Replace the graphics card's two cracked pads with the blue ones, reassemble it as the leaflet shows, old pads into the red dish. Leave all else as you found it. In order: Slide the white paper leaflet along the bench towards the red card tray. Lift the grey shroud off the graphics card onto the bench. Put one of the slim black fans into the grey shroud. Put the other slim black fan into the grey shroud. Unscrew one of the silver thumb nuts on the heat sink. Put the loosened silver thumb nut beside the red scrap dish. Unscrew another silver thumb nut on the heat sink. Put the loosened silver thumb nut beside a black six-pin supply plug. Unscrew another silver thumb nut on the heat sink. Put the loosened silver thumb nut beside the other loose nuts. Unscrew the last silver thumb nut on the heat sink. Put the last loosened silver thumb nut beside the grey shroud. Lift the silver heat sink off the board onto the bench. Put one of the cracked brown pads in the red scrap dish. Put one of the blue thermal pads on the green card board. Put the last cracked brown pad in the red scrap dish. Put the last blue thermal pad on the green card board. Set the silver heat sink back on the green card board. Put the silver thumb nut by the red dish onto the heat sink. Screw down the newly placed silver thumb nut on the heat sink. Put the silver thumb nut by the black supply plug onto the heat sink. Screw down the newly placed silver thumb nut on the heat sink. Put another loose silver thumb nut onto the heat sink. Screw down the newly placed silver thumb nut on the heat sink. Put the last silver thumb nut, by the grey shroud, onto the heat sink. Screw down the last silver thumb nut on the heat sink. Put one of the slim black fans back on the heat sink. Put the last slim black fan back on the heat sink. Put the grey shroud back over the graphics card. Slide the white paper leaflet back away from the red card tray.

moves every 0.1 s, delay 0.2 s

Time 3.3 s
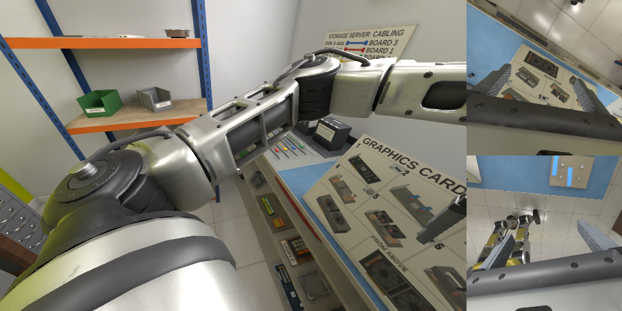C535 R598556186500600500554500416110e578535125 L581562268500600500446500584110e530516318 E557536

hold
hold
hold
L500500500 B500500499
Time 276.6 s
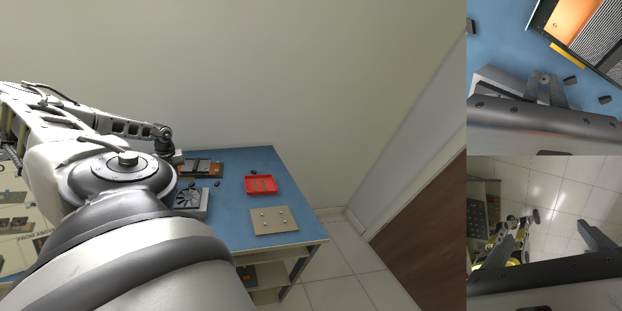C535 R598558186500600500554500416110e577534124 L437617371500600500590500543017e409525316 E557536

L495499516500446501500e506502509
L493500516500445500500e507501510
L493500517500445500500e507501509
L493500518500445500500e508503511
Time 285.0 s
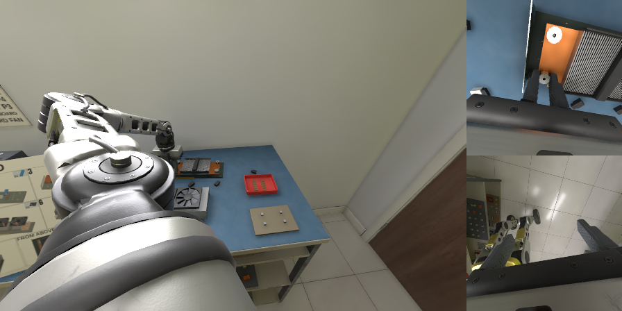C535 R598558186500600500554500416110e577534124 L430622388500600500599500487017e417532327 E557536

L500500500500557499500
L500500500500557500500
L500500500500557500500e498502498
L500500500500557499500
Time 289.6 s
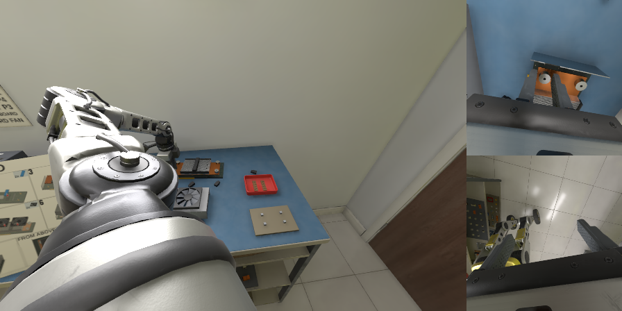C535 R598558186500600500554500416110e577534124 L430622388501600500484500599018e418530328 E557536

L500500500500504500500
L500500500500525500500
L500500500500546500500
L500500500500555500500
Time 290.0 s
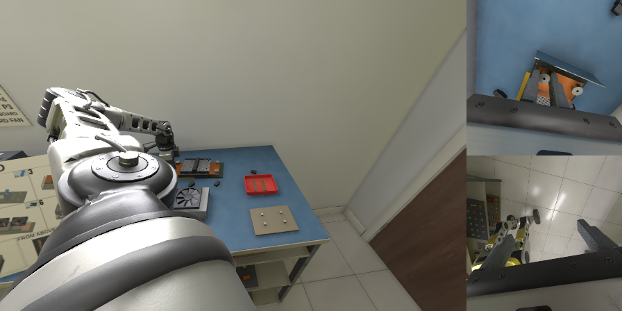C535 R598558186500600500554500416110e577534124 L430622388501600500482500598018e418530328 E557536

L500500500501557500500e497503497
L500500500501558500500
L500500500500558499500
L500500500500557499500e498505499
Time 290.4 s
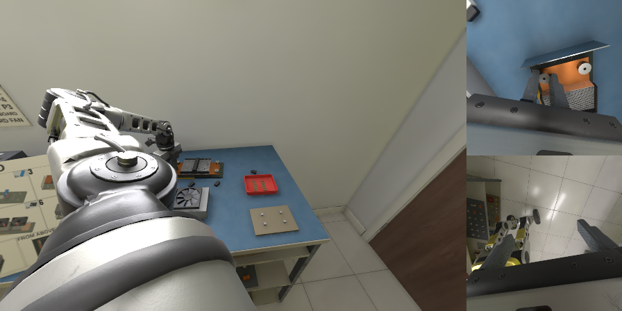C535 R598558186500600500554500416110e577534124 L430622388500600500566500575018e417531327 E557536

L500500500501557500500
L500500499501557499500
L500500499500557499500e498502498
L500500499500558500500
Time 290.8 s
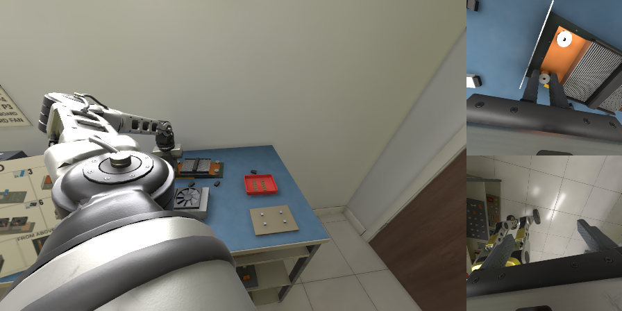C535 R598558186500600500554500416110e577534124 L430622388500600500600500508018e417532327 E557536

L500499500500558500500
L499499500500557500500e498503498
L499499500500557500500
L499499500500557500500e498504499
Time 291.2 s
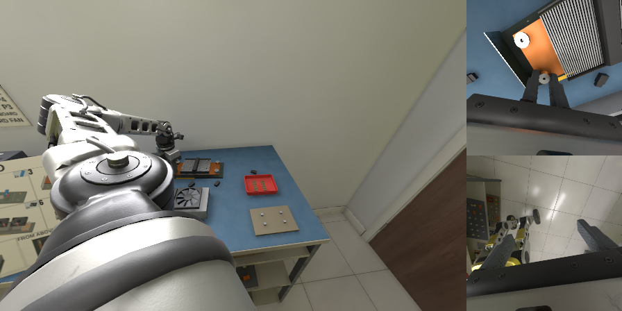C535 R598558186500600500554500416110e577534124 L430622388500600500561500421018e416533326 E557536

L499499500500557500500
L499499500500557500500
L499499500500557500500e498502499
L499499500500558499500
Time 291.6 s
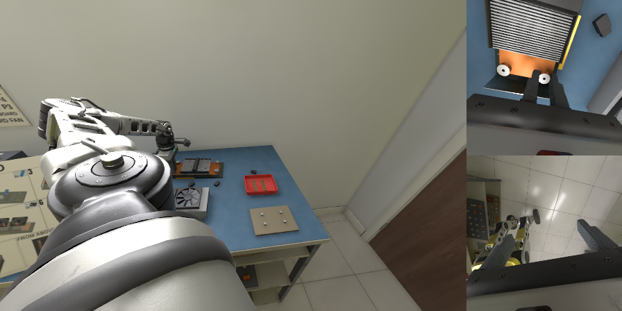C535 R598558186500600500554500416110e577534124 L430622388500600500479500402018e416534326 E557536

L499499500500558499500
L499499500501557500500e498503499
Re499499499 L500499501501553500500
L500499501501533500500
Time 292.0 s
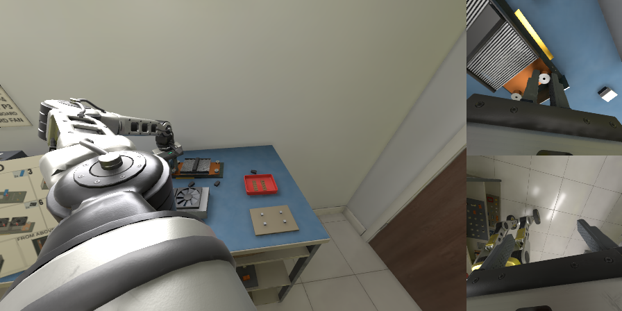C535 R598558186500600500554500416110e577534124 L430622388501600499417500445018e415534326 E557536

hold
L500499500500502500500
hold
hold
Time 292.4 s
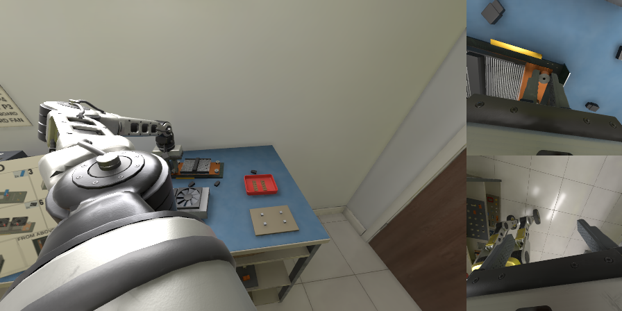C535 R598558186500600500554500416110e577534124 L430622388500600500400500493018e415535325 E557536

L500499500500475500515e500502499
L500499500500451500510
L500500500500443500500
L501500500500443500500e501498502
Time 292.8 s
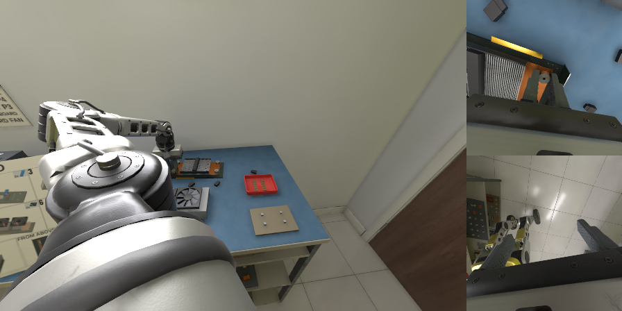C535 R598558186500600500554500416110e577534124 L430622388500600500402500478030e415535325 E557536

L500500500500443500500
L500500500500443500500e499500500
L500500500500443500500
L500500500500442500500
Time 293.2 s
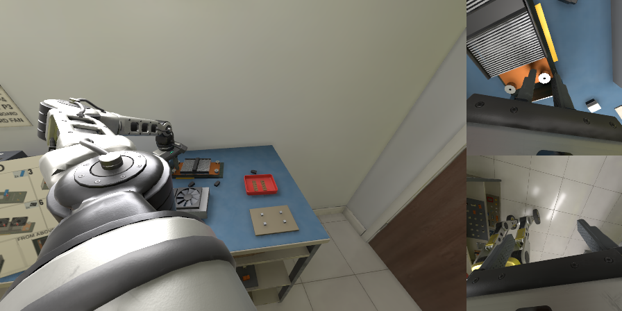C535 R598558186500600500554500416110e577534124 L430622388500600500464500407028e415534326 E557536

L500500500500442500500
L500500500500443500500e499501500
L500500500500443500500
L499500500500443500500
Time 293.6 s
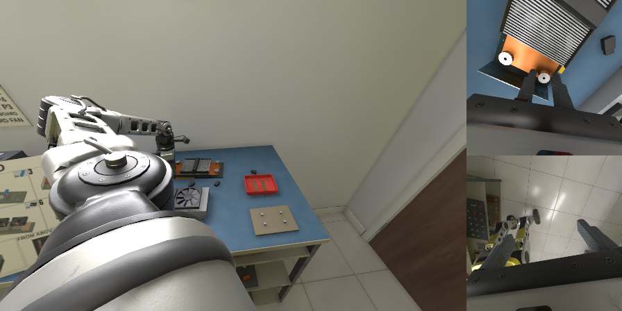C535 R598558186500600500554500416110e577534124 L430622388500600500540500408028e416533326 E557536

L500500500499443500500
L500500500499442500500
L500500500500442500500e500500501
L501500500500443500500
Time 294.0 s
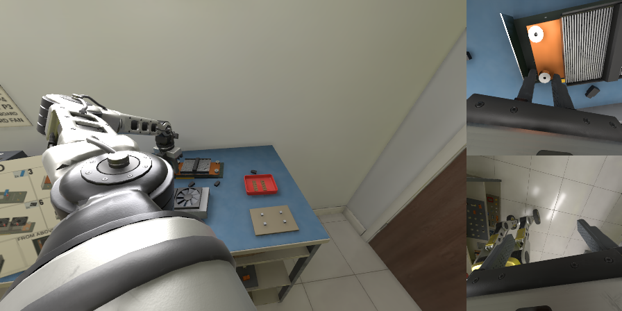C535 R598558186500600500554500416110e577534124 L430622388500600499598499483028e417532327 E557536

L500500500500443500500
L500500500500443501500
L500500500499443500500e501499501
L501500500499443500500
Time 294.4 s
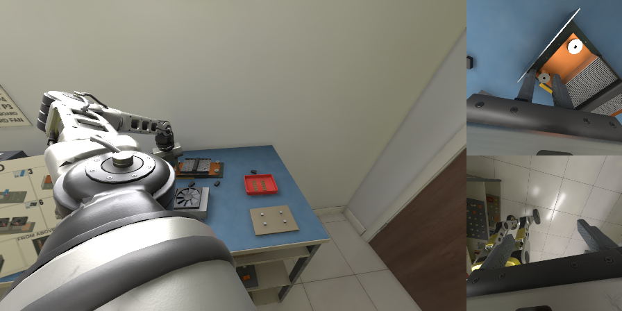C535 R598558186500600500554500416110e577534124 L430622388500600500576500565028e417530327 E557536

L500500500500443500500
L500500500500447500472e500497499
L500500500500467500500
L500500500500488500500
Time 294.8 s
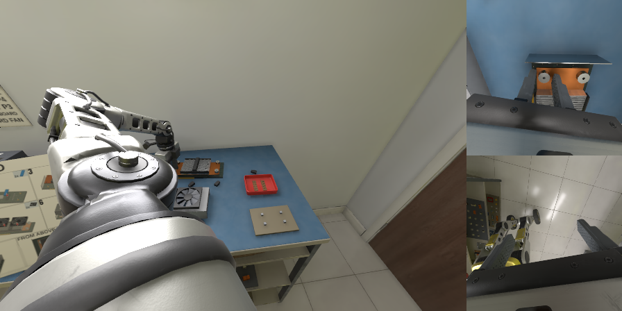C535 R598558186500600500554500416110e577534124 L430622388501600500510500600028e418529328 E557536

hold
L500500500500504500500
L500500500500525500500
L500500500500547500500
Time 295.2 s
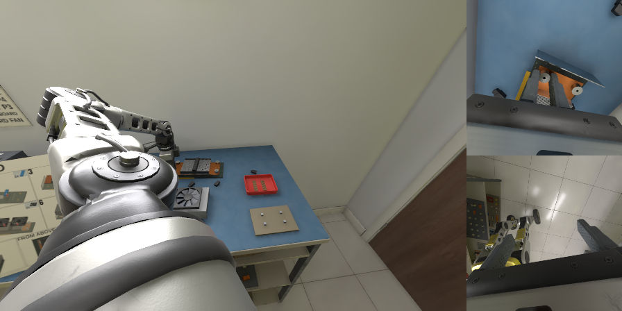C535 R598558186500600500554500416110e577534124 L430622388501600500480500598018e418529328 E557536

L500500500500556500500e498504498
L500500500500557500500
L500500500500557500500
L500500500501557500500e498503499
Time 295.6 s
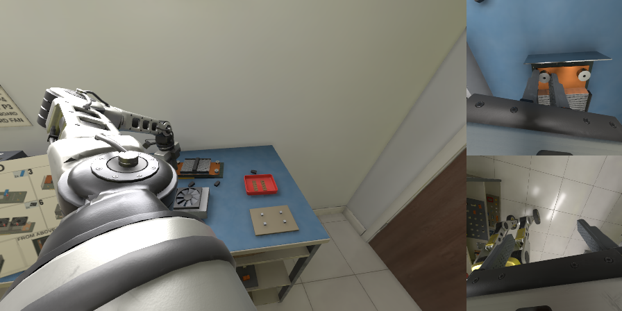C535 R598558186500600500554500416110e577534124 L430622388501600500538500593018e417530327 E557536

L500500500501557500500
L500500500500558500500
L500500500500558499500e498503498
L500500500500557499500
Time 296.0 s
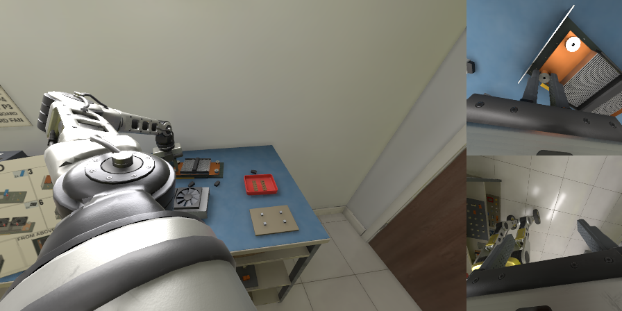C535 R598558186500600500554500416110e577534124 L430622388500600500598500519018e417531327 E557536

L500500500500557499500
L500500500500557499500e497504497
L500500500500557499500
L500500500500557499500
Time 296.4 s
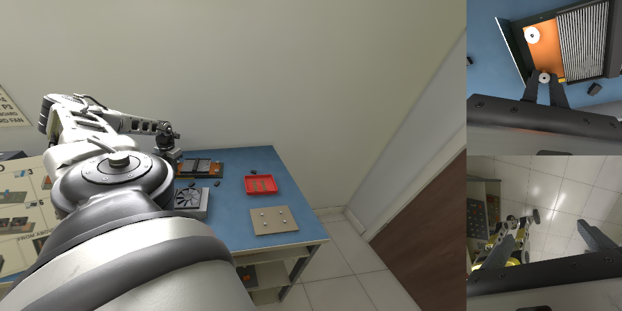C535 R598558186500600500554500416110e577534124 L430622388500600500584500446018e417532327 E557536

L500500500500558500500e498503498
L500500500500558500500
L500500500500557499500
L500500500500557499500e498502499
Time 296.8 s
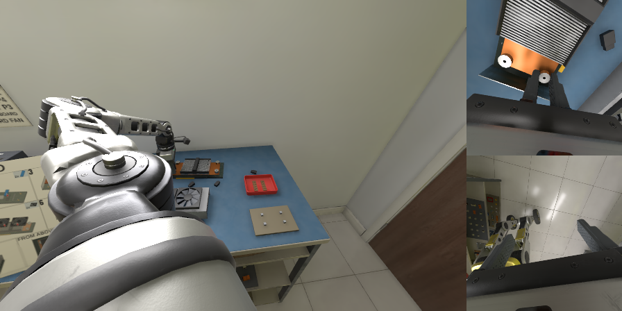C535 R598558186500600500554500416110e577534124 L430622388500600500511500401018e416534326 E557536

L500500500501557500500
L500500500501557500500
L500500500500558499500e498503498
Re499498499 L500500500500554499500
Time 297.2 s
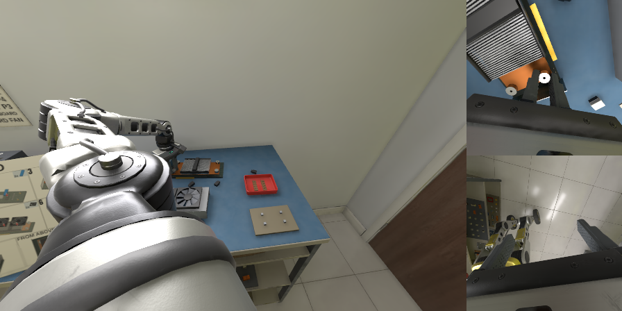C535 R598558186500600500554500416110e577534124 L430622388500600500424500435018e415534325 E557536

L500500499500533500500e499504498
L500500499500512500500
hold
hold
